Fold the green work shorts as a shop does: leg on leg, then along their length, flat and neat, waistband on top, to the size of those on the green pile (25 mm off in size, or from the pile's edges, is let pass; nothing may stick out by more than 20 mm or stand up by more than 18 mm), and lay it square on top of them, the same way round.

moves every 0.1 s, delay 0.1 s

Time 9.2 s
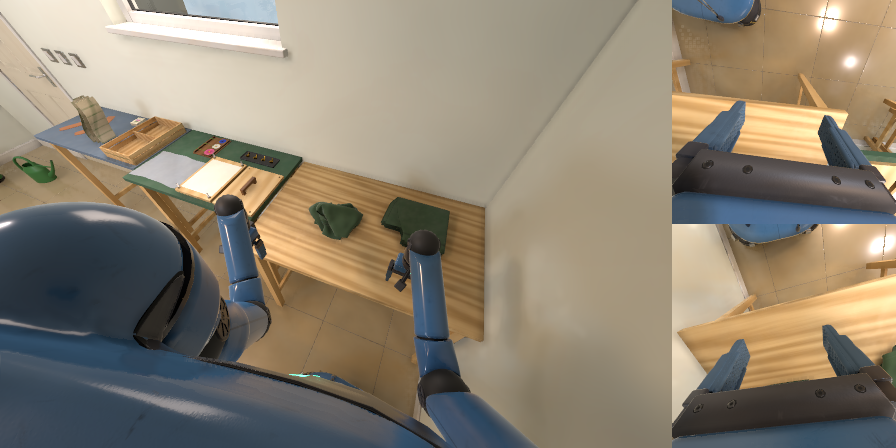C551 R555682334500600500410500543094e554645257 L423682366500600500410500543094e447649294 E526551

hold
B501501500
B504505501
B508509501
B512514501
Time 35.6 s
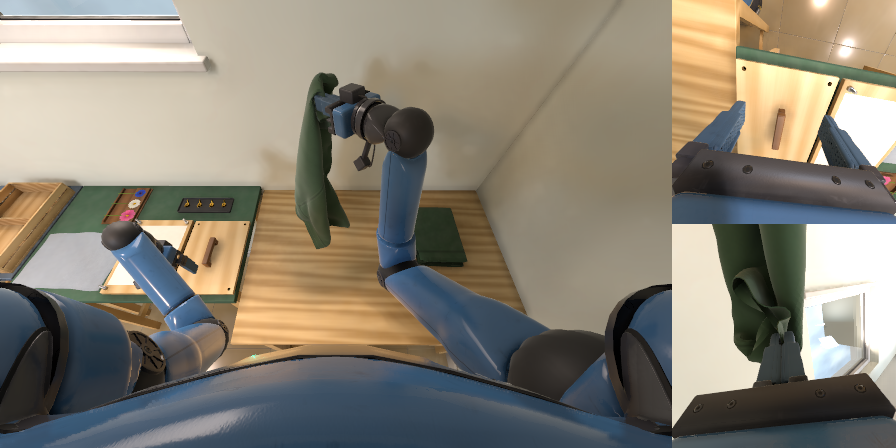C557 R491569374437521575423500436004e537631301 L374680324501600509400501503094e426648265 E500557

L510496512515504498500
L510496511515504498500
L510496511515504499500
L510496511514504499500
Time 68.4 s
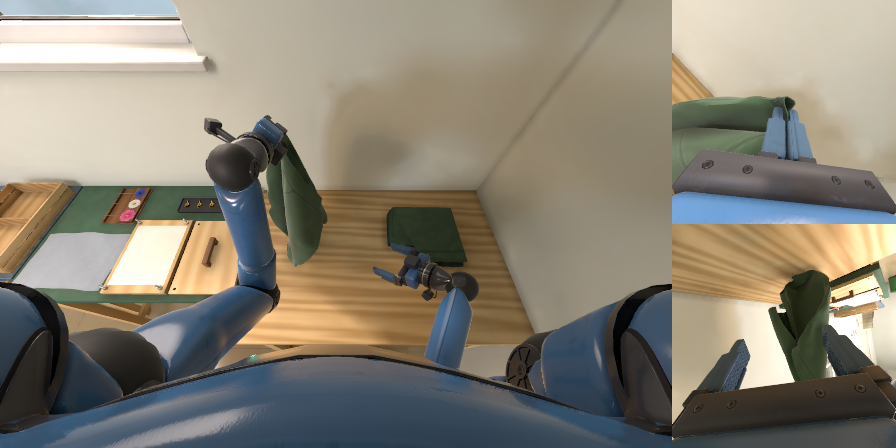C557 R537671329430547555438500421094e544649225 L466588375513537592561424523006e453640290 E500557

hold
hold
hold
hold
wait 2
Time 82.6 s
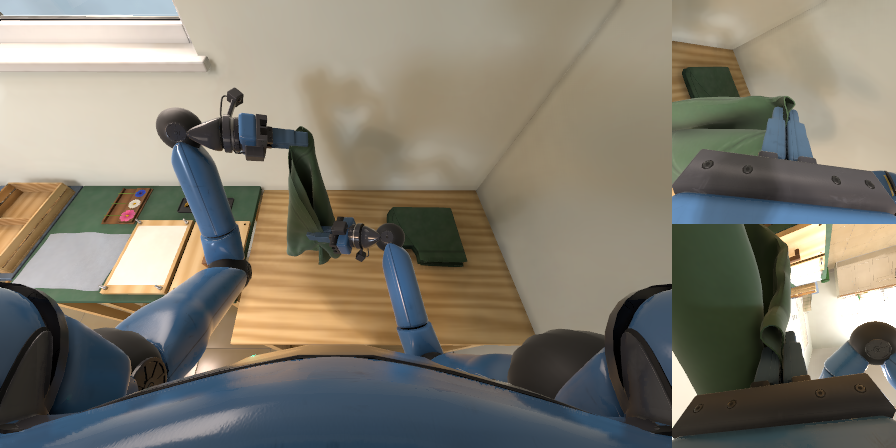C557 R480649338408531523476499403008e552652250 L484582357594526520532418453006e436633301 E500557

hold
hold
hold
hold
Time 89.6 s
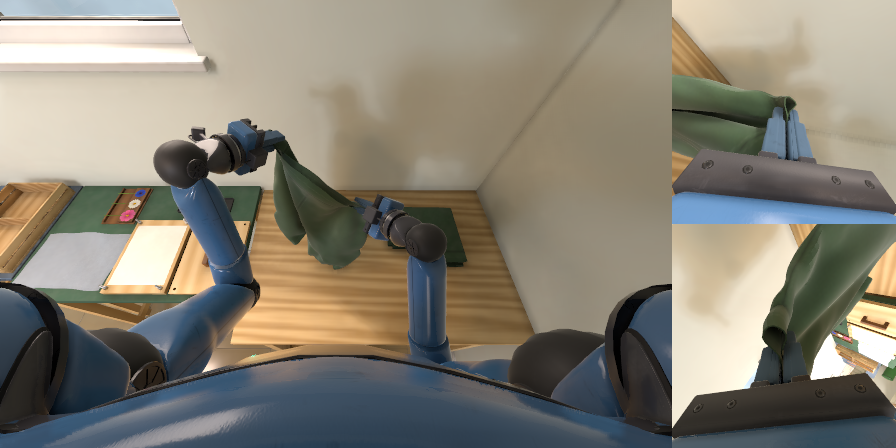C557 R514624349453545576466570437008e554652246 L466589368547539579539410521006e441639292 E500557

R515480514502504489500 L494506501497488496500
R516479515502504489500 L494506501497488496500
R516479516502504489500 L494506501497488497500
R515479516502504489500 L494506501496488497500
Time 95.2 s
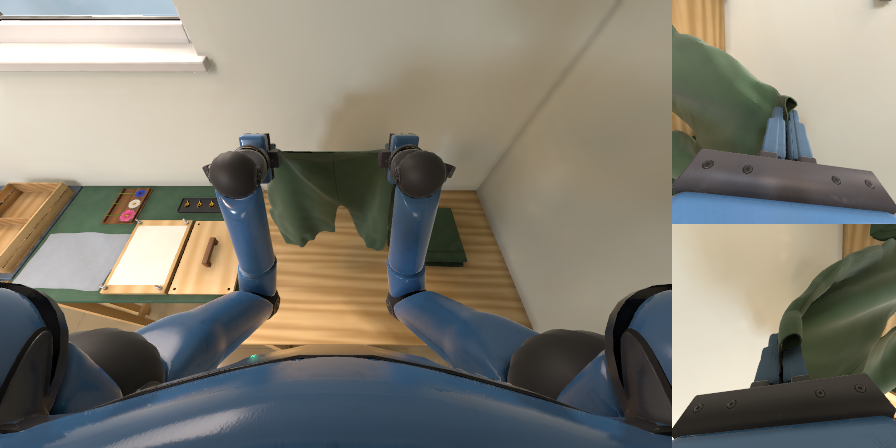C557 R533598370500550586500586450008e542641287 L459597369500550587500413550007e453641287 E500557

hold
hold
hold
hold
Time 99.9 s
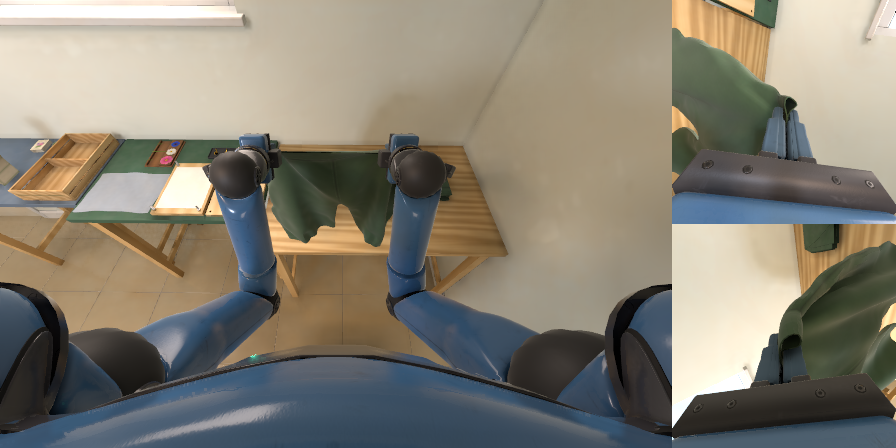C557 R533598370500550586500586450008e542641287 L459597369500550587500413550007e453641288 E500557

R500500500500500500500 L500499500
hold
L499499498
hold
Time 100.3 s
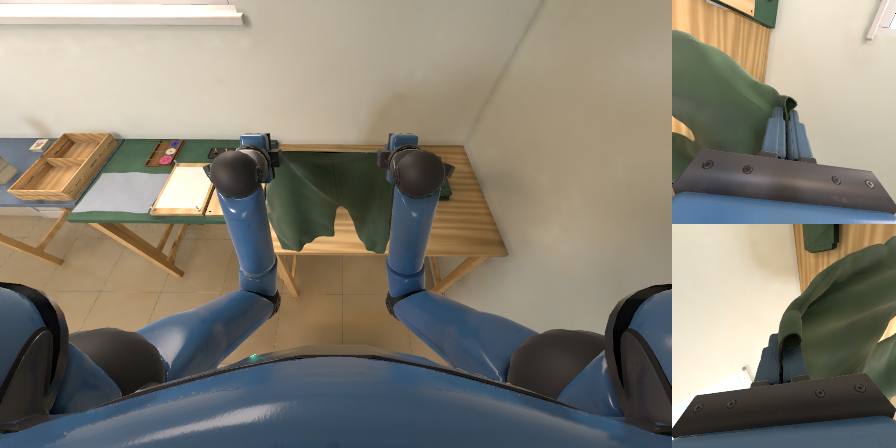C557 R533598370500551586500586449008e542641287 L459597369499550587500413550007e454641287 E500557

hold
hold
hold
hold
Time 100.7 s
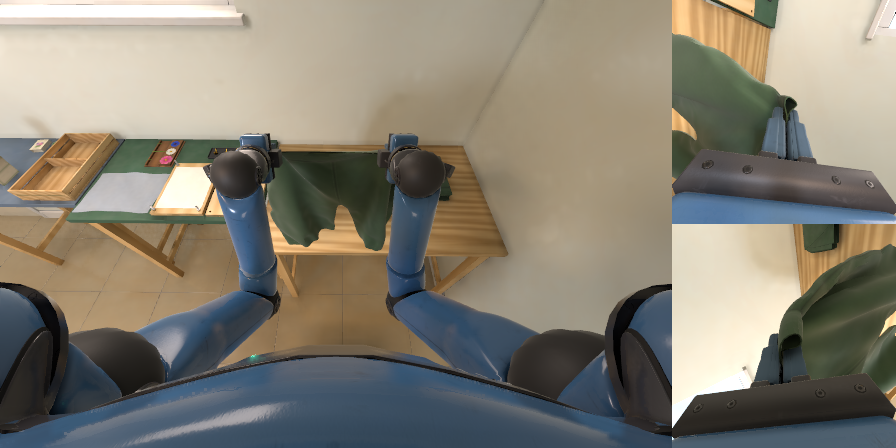C557 R533598370500551586500586449008e542641287 L459597369499550587500413550007e454641287 E500557

hold
hold
hold
hold
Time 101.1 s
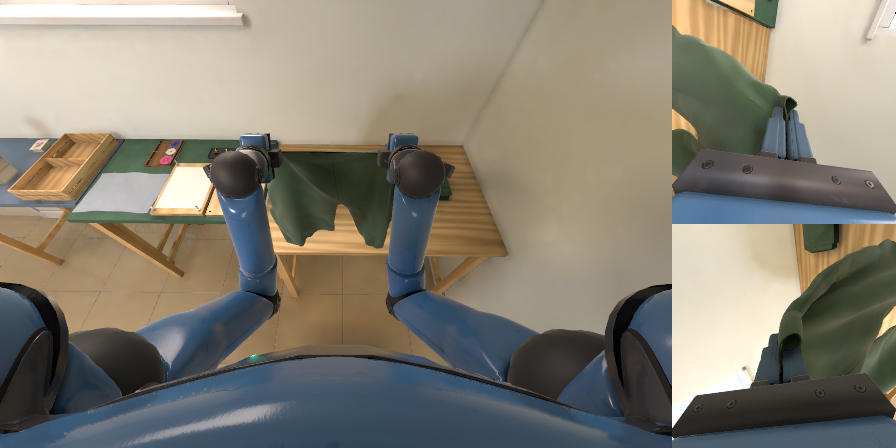C557 R533598370500551586500586449008e542641287 L459597369499550587500413550007e453641287 E500557

hold
hold
hold
hold
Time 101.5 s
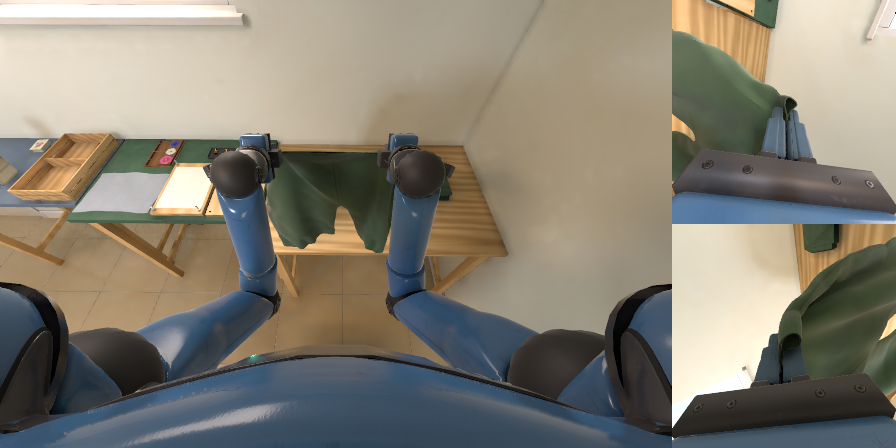C557 R533598370500551586500586449008e542641287 L459597369499550587500413550007e454641287 E500557

hold
hold
hold
hold
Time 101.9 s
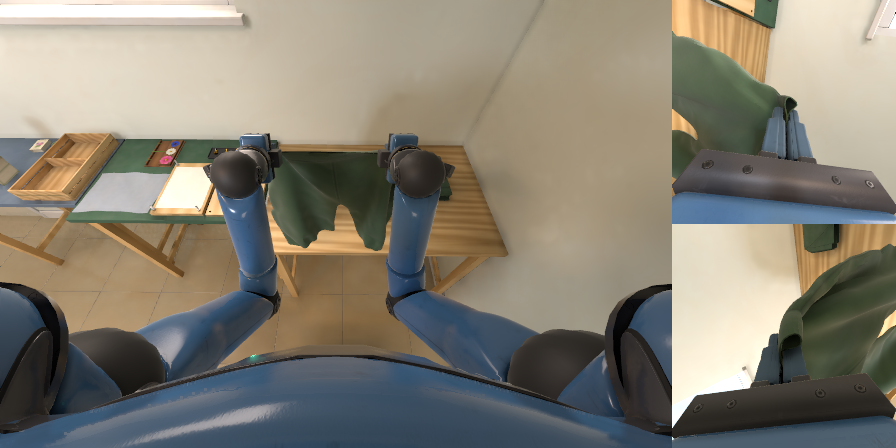C557 R533598370500551586500586449008e542641287 L459597369499550587500413550007e454641287 E500557

hold
hold
hold
hold
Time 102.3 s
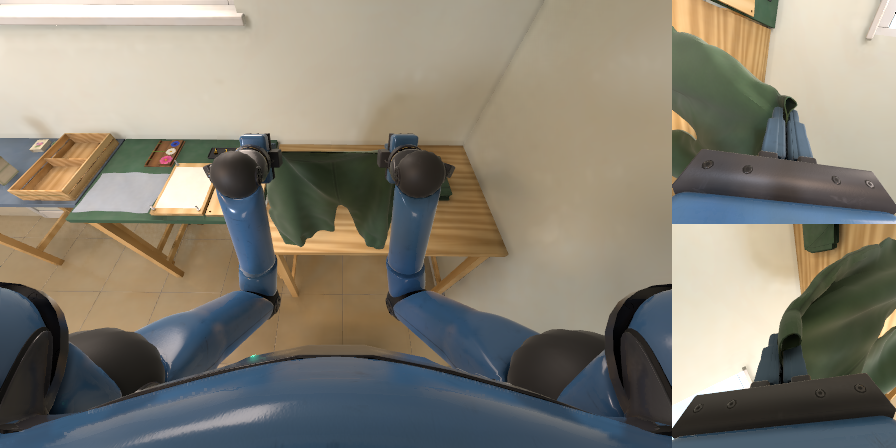C557 R533598370500551586500586449008e542641287 L459597369499550587500413550007e454641287 E500557

hold
hold
hold
hold
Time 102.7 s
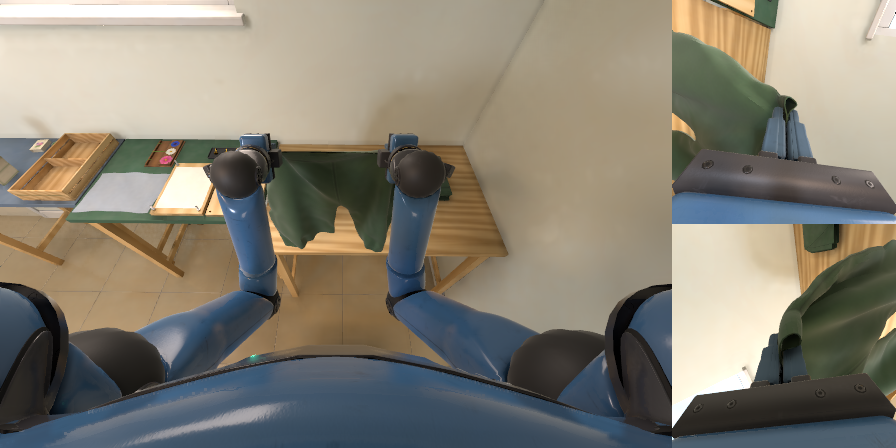C557 R533598370500551586500586449008e542641287 L459597369499550587500413550007e454641287 E500557

hold
hold
hold
hold
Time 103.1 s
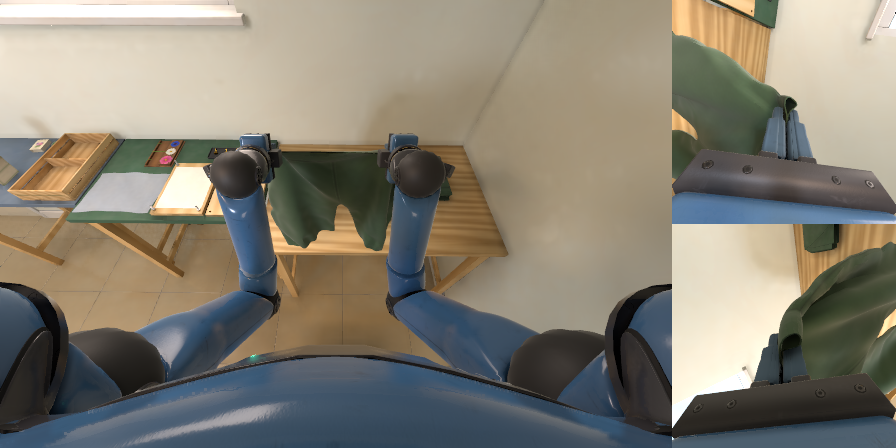C557 R533598370500551586500586449008e542641287 L459597369499550587500413550007e453641287 E500557

hold
hold
hold
hold
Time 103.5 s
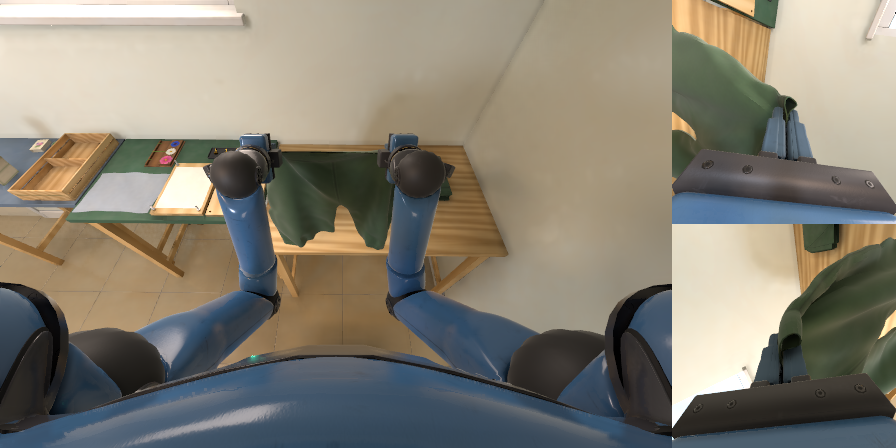C557 R533598370500551586500586449008e542641287 L459597369499550587500413550007e454641287 E500557

hold
hold
hold
hold
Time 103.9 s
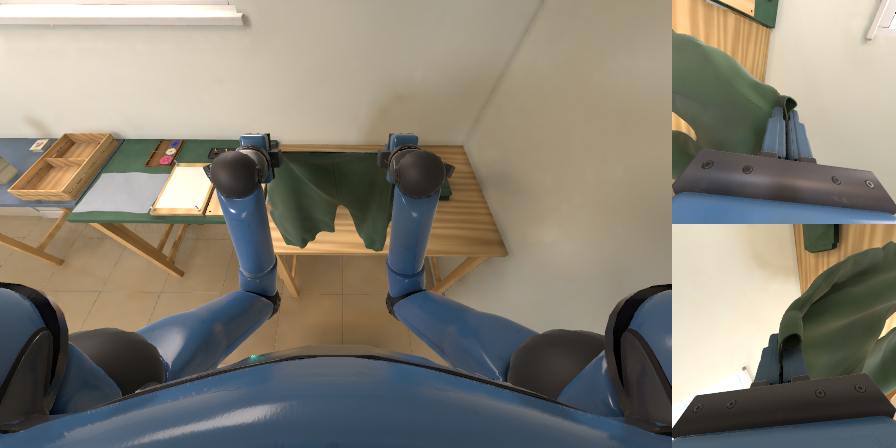C557 R533598370500551586500586449008e542641287 L459597369499550587500413550007e454641287 E500557

hold
hold
hold
hold
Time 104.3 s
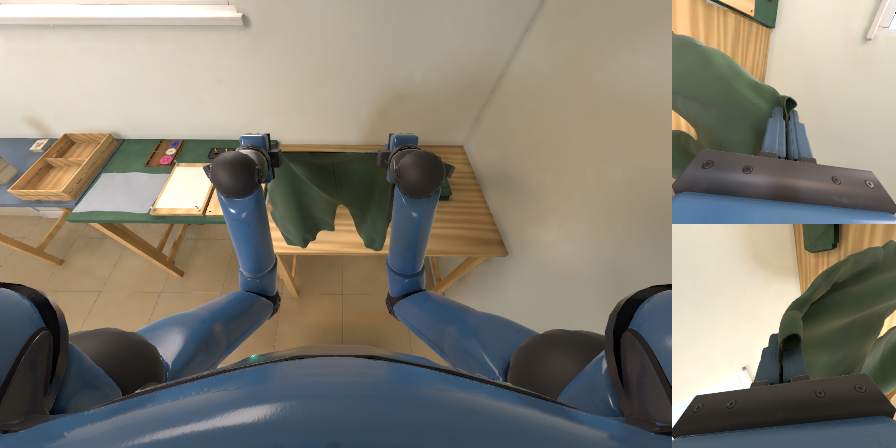C557 R533598370500551586500586449008e542641287 L459597369499550587500413550007e454641287 E500557

hold
hold
hold
hold
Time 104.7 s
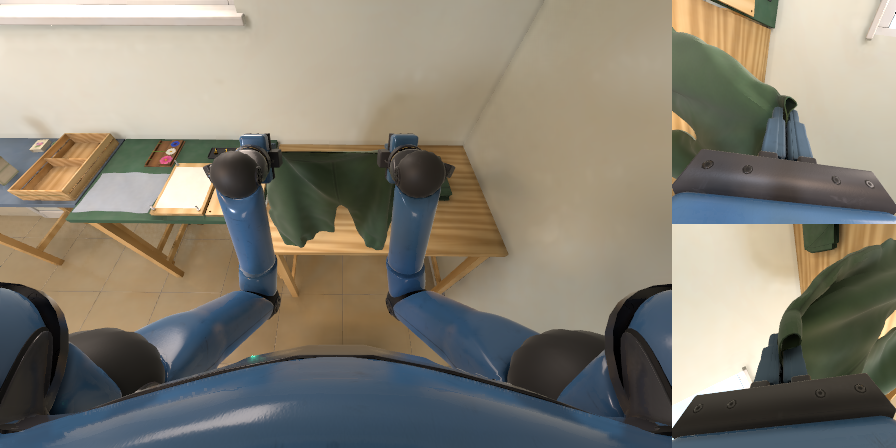C557 R533598370500551586500586449008e542641287 L459597369499550587500413550007e454641287 E500557

hold
hold
hold
hold
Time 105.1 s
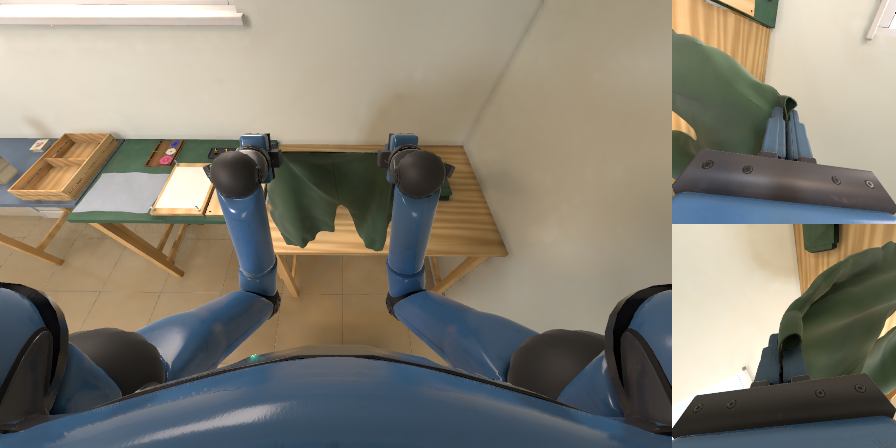C557 R533598370500551586500586449008e542641287 L459597369499550587500413550007e454641287 E500557

hold
hold
hold
hold
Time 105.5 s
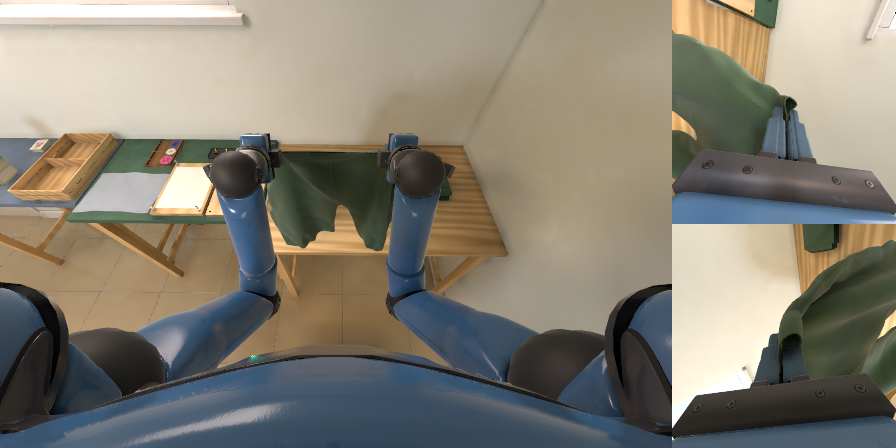C557 R533598370500551586500586449008e542641287 L459597369499550587500413550007e453641287 E500557

hold
hold
hold
hold
hold
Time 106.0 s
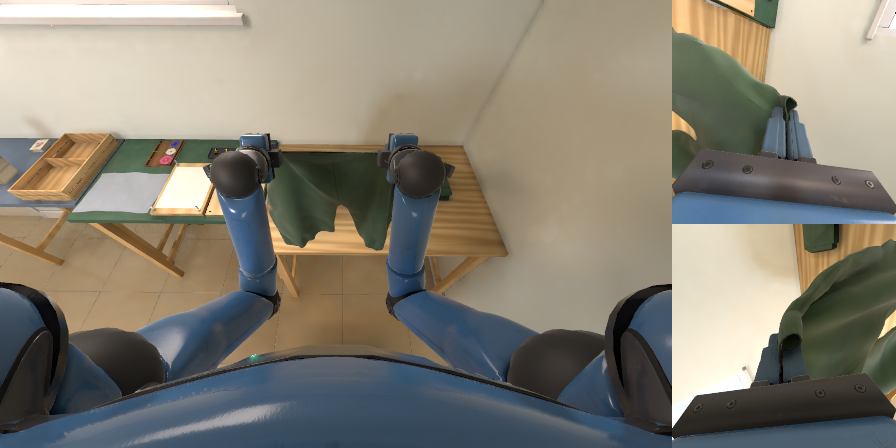C557 R533598370500551586500586449008e542641287 L459597369499550587500413550007e453641287 E500557

hold
hold
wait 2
R501505496499500500500 L499506497499500500500
R501512493 L500512494498500500500
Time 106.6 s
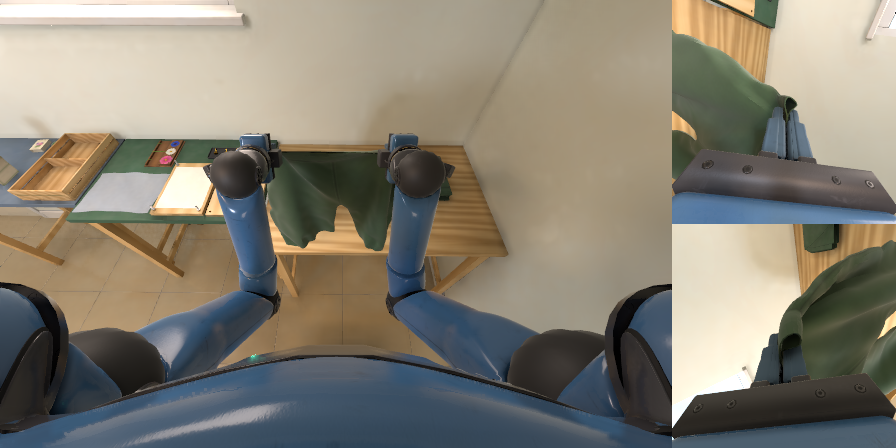C557 R533598369500551586500586449008e542641287 L459598369499550587500413550007e453642286 E500557

R501516490498500500500 L500516491498501500500
R502519488498501500500 L500519489498501500500
R501522487498501500500 L501522488497500500500
R501523486498500500500 L501524487497500500500
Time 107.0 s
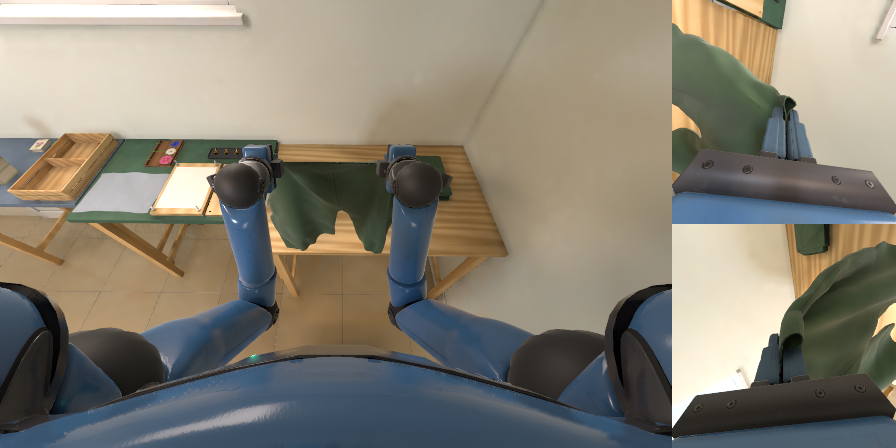C557 R533606365501553585500585447008e544645278 L459606365500553585500415553007e452646278 E500557

R501524486498500501500 L500524487498501500500
R500525486498500501500 L501525487497501500500
R500526484496500500500 L501526486495501499500
R500528483493500500500 L500527484493501499500
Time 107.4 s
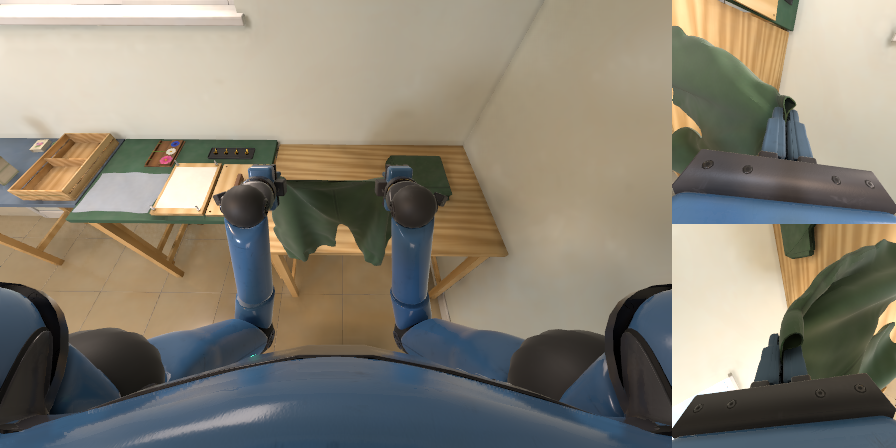C557 R533616360501557582500582443008e547649266 L460616360500557582500418557007e450649266 E500557

R500529482492500500500 L499529482492500500500
R500530480492500500500 L499530481492500500500
R500531480492500500500 L500530480492500500500
R500531481492500501500 L500530480492500500500
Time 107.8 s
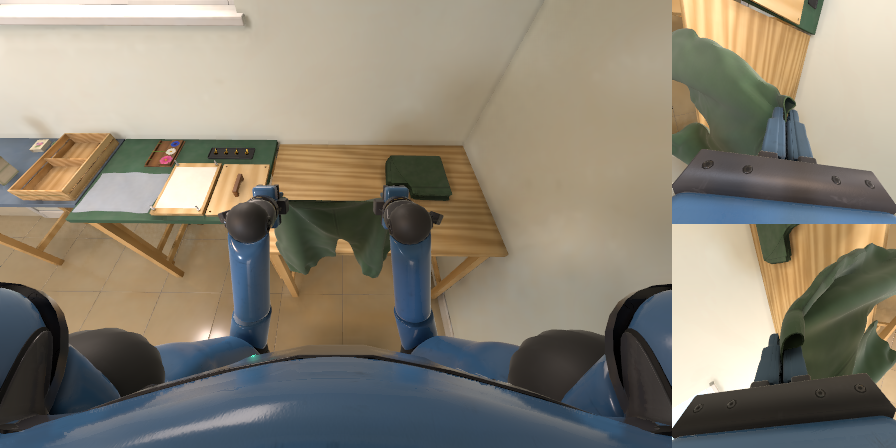C557 R533629352501566575500575434008e550651256 L460629352500566575500425566007e448651255 E500557

R500531482492500501500 L500530482492500500500
R500530485491500500500 L500530485491500500500
R500530487490500500500 L499530488490500500500
R500530489488499500500 L499530489488500500500
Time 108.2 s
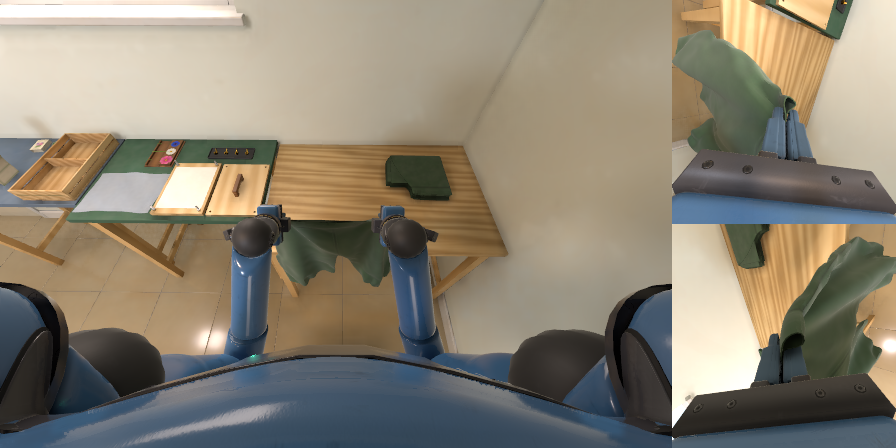C557 R533643345501575566499566425008e552652249 L460643345500575566500434575007e446652248 E500557

R500531490487499500500 L500531490488500500500
R501531490488500500500 L500532490488500500500
R501531490488500500500 L500531490487500500500
R500530490488500500500 L500530490487500500500
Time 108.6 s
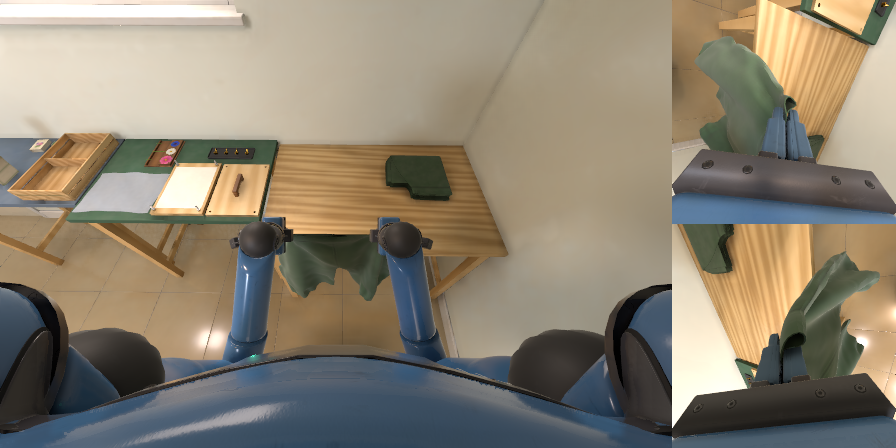C557 R533657340500586551500551414008e553652247 L460657341500586551500449586007e446652246 E500557

R500529490488500500500 L499529491488500500500
R500528491488500500500 L499528491488500500500
R500525493488500501500 L500525492488500500500
R500522493488500500500 L500522492488500500500
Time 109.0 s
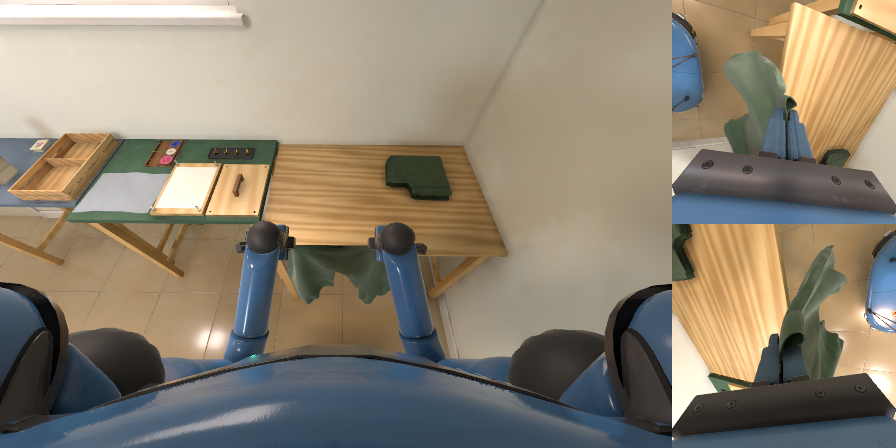C557 R533670336500594535500535406008e553652248 L460670337500594535500465594007e446652247 E500557

R500518493488500500500 L500518493488500500500
R500514494488500500500 L500514494488500499500
R500507497493500500500 L500507497492500499500
L499502499
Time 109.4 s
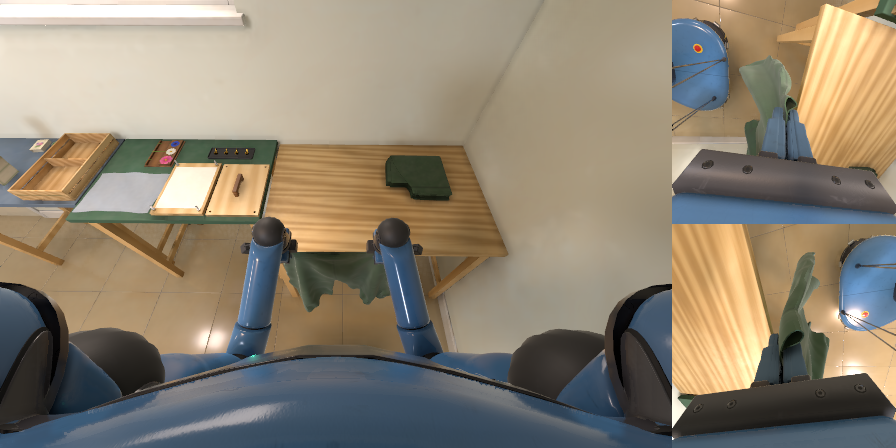C557 R533678334500598518500518402008e552652252 L460678334500598518500482598007e447652252 E500557

hold
hold
R501499499
hold
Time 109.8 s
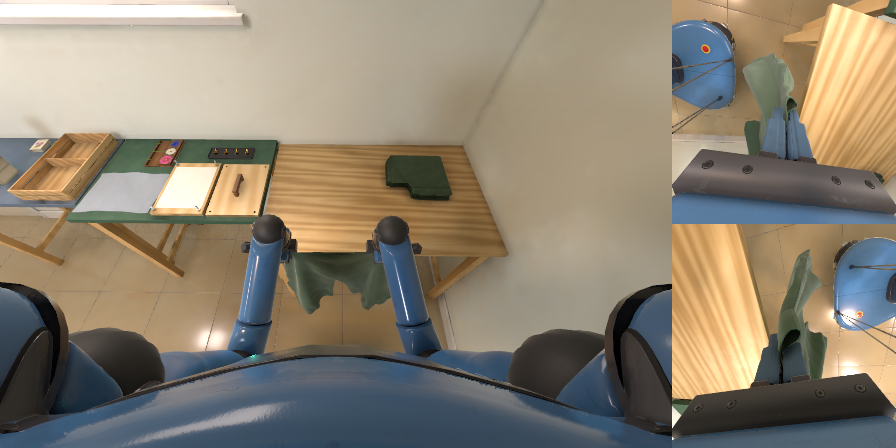C557 R533678334500598518500518402008e552652252 L460678334500599517500483599007e447652252 E500557

R501501500 L500501500
R500505500e500506501 L500505500e500506500
R500511499e500513501 L500511500e500513500
R500517499e500518501 L500517500e500519500
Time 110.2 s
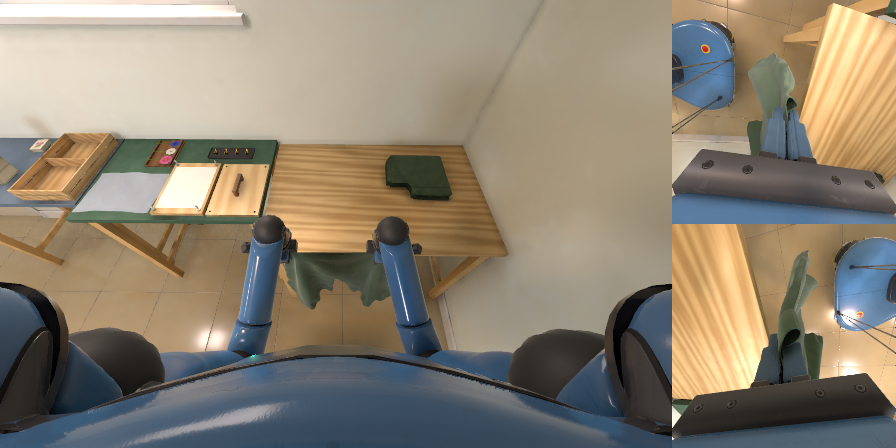C557 R533678334500598518500518402008e552653252 L460678334500599517500483599007e447653252 E500557

R500521500e500520500 L500521500e500520499
R500526500e500520499 L500526499e500520497
R501524500e500520499 L500523500e500520498
R501520499e500520500 L500519500e500520500
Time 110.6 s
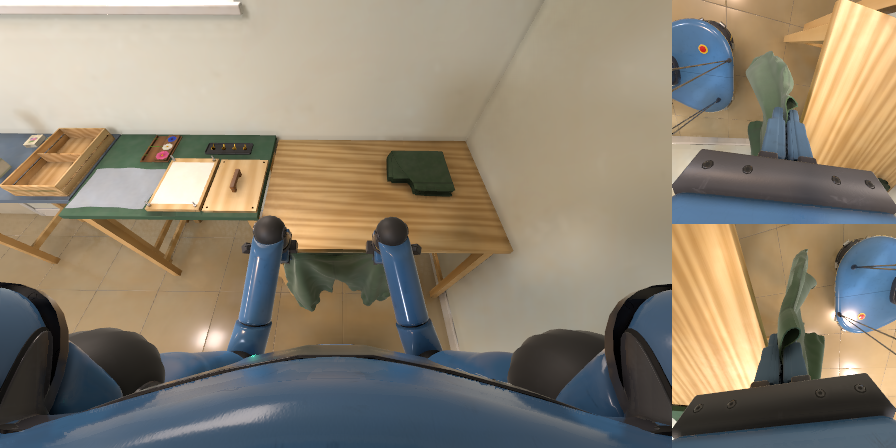C557 R533680334500598518500518402008e552652252 L460680334500599517500483599007e447652251 E500557

R500518499e500520501 L499518500e500520500
R500517499e500520502 L499518499e500520500
R500518500e500520502 L500519499e500520500
R500520500e500520501 L500520500e500520500
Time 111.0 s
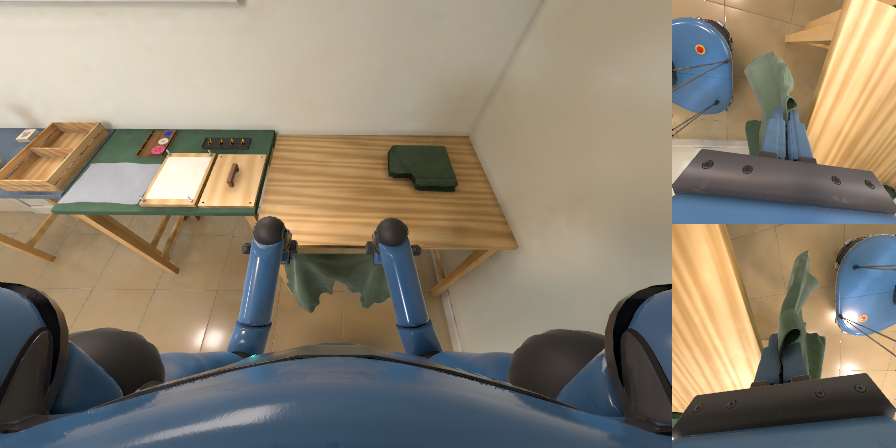C557 R533680334500598518500518402008e552653252 L460679334500599517500483599007e447653251 E500557

R501520500e500520501 L500520500e500520500
R501519500e500520501 L500519500e500520500
R500519500e500520501 L500518500e500520500
R500520499e500520501 L499519500e500520500
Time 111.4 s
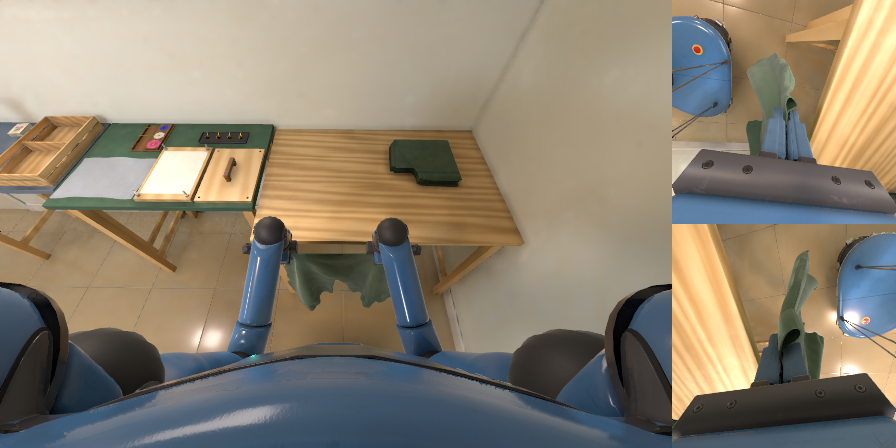C557 R533680334500598518500518402008e552652251 L460680334500599517500483599007e447652251 E500557

R500519499e500520501 L499519499e500520500
R500519499e500520501 L500519499e500520500
R500518500e500520502 L500519500e500520500
R501517500e500520502 L500517500e500520501
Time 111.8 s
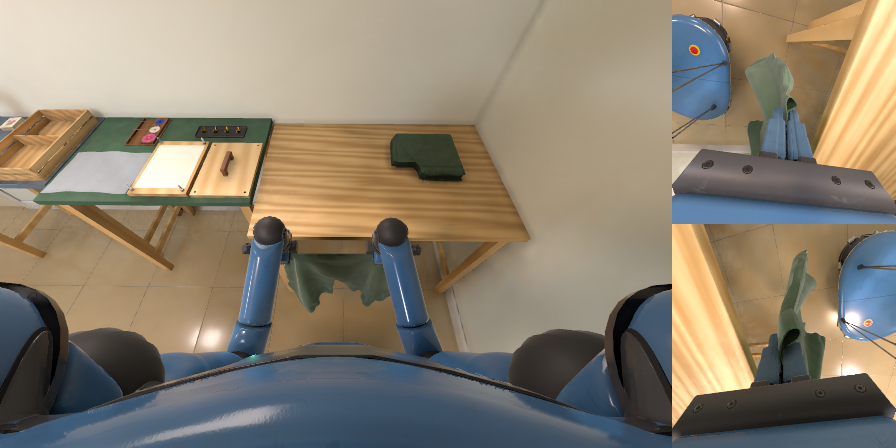C557 R533680334500598518500518402008e552652251 L460680334500599517500483599007e447652251 E500557

R501512500e499520504 L500512500e500520503
R500507499e499512503 L500507500e500513502
hold
hold
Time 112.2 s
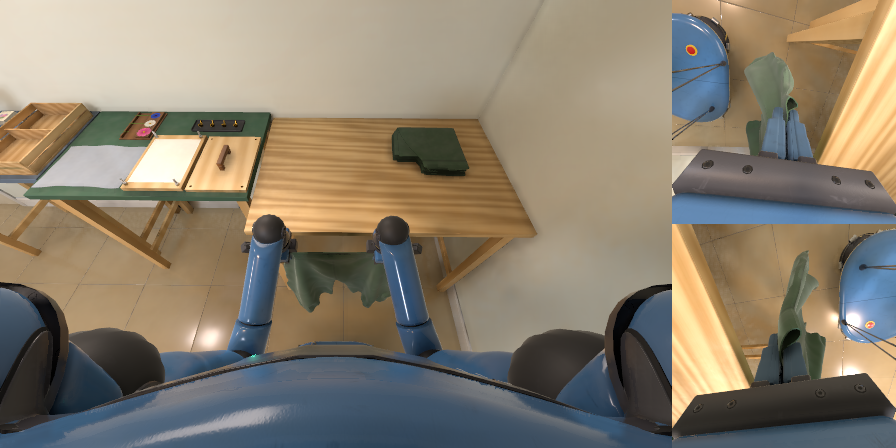C557 R533678334500598518500518402008e552652252 L460677334500599517500483599007e447652252 E500557

hold
R501500500
hold
hold
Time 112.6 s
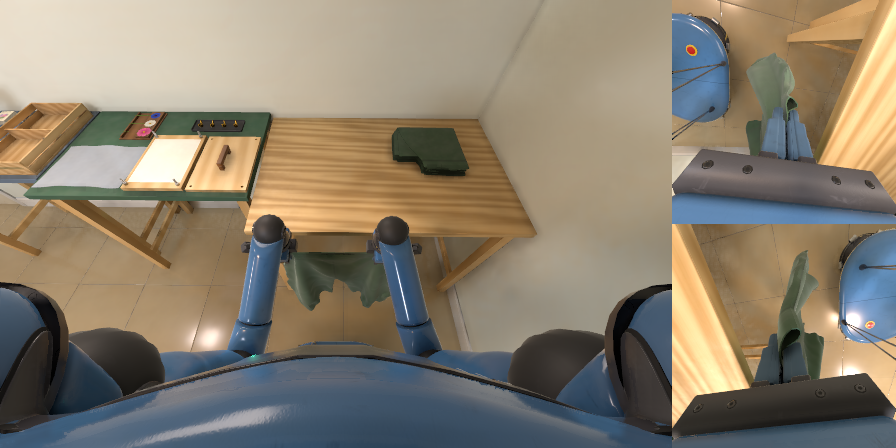C557 R533678334500598518500518402008e552652252 L460678334500599517500483599007e447652252 E500557

hold
hold
hold
hold
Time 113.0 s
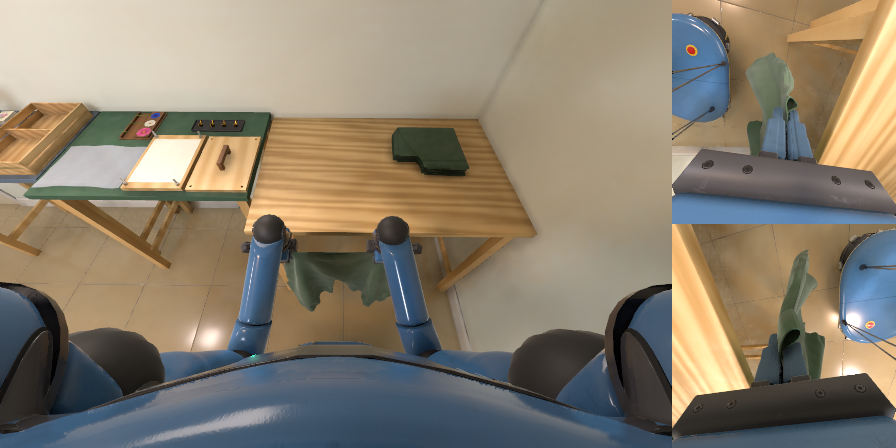C557 R533678334500598518500518402008e552652252 L460678334500599517500483599007e447652252 E500557

hold
R500499501
R500500506499500500500 L500499506
R500500512 L500500513499500500500
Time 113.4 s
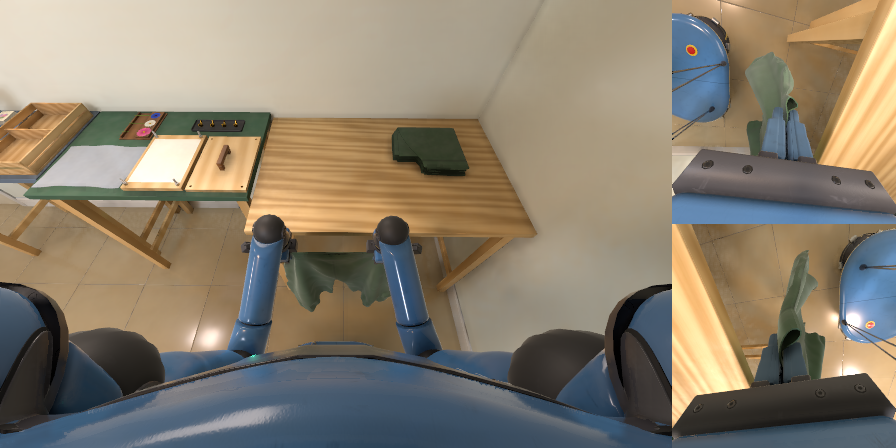C557 R533678334500598518500518402008e552652252 L460678334500599517500483599007e447652252 E500557

R501500518499500500500 L499501518
R501501522498500500500 L499501522499500500500
R501501525 L500500525499500500500
R501500526499500500500 L500500526499500500500
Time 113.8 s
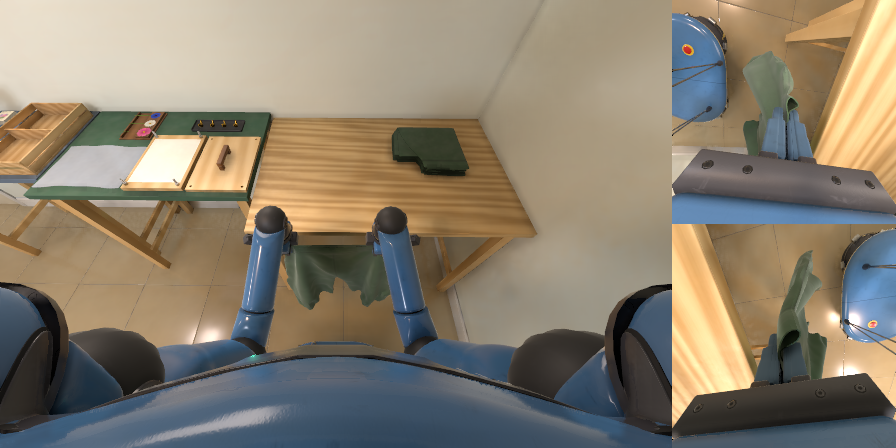C557 R533678341500599516499516401008e550651260 L460678342500599516500484599007e448651259 E500557

R501500528 L500500528499500500500
R500500530499500500500 L500500530
R501501531 L500501532499500500500
R501501532499500501500 L500501532
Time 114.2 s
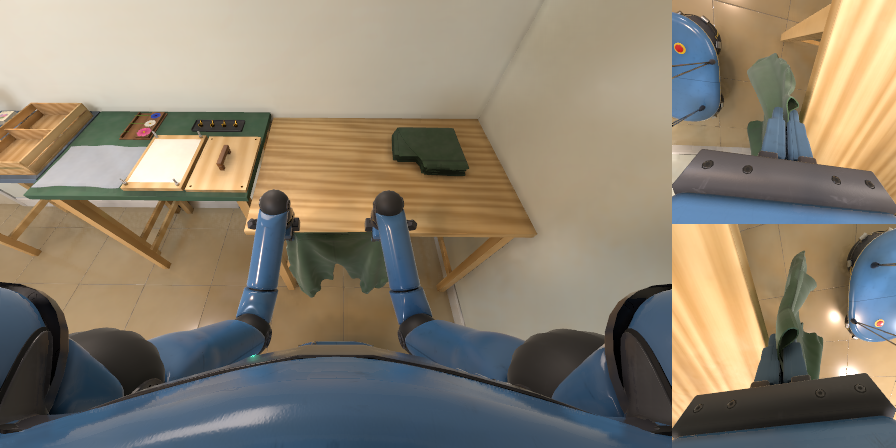C557 R533679354500599514499514401008e548648272 L460679354500599514500486599007e449648272 E500557

R501501533499500501500 L500500532499500500500
R501500532499500500500 L499500532
R501500531 L499500531
R501500530499500500500 L500500530499500500500
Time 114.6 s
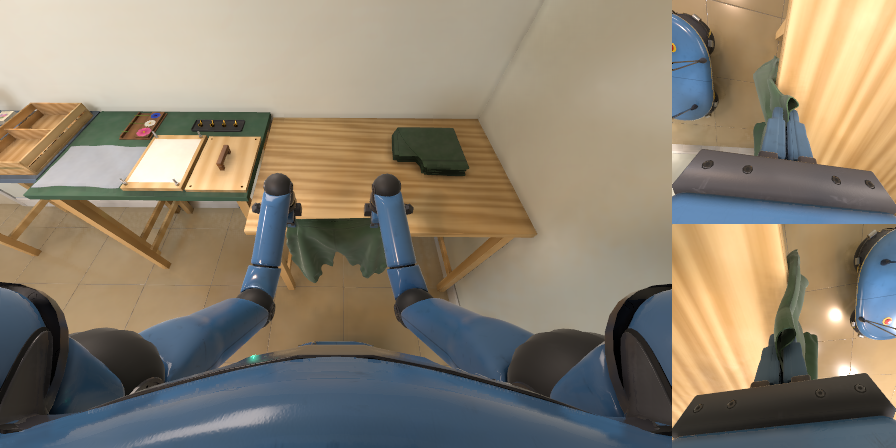C557 R534680368500599512499512401008e547643285 L460680368500599512501488599007e450643285 E500557

R501500529 L500500529
R501500527499500500500 L500500528
R501500524 L500500525500500500500
R501500522500500500500 L499500521499500500500
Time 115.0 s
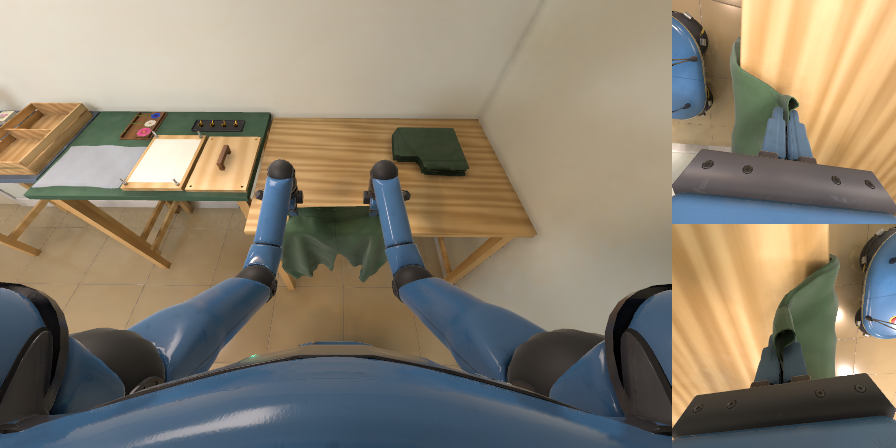C557 R534680380500600509499509400008e546636297 L460680381500599510501490599007e451636297 E500557

R501500518500500500500 L499500517
R501500514500501500500 L499499514500500500500
R501500508 L499499508
R501499503500500500500
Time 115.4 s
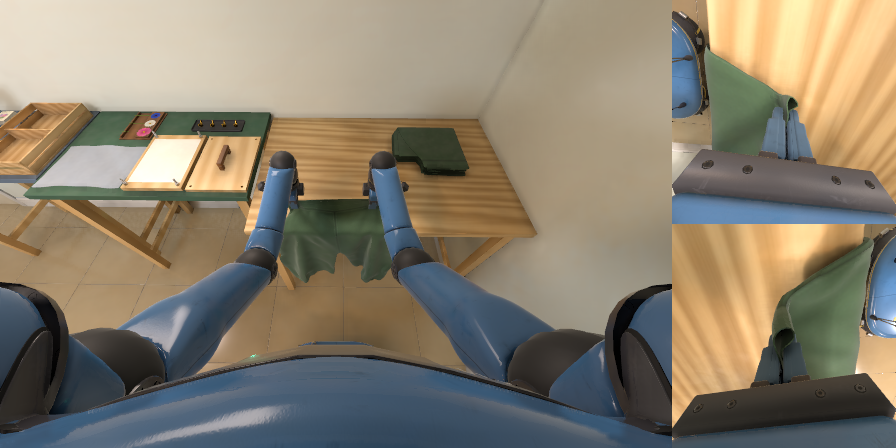C557 R534681389500600508499508400008e545629305 L460680389500600509501491600007e452630305 E500557

hold
hold
hold
hold
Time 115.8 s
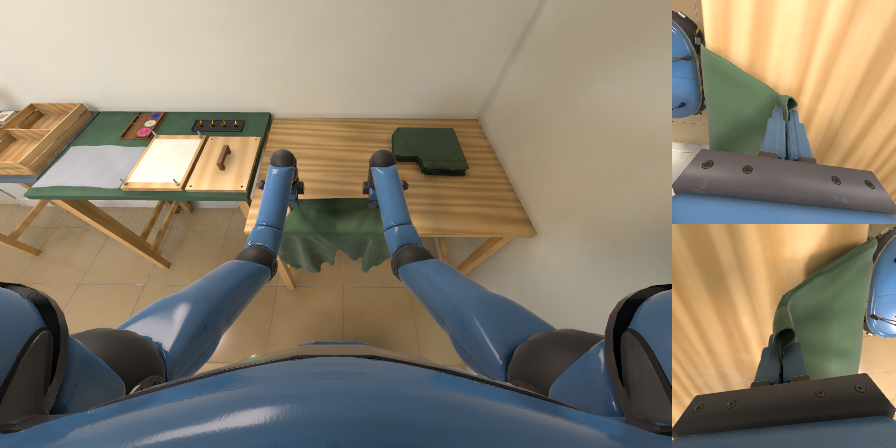C557 R534680389500600508499508400008e545629306 L460680389500600509501491600007e452630305 E500557

B501500500
B503500500
B507500500
L499501501 B510500500
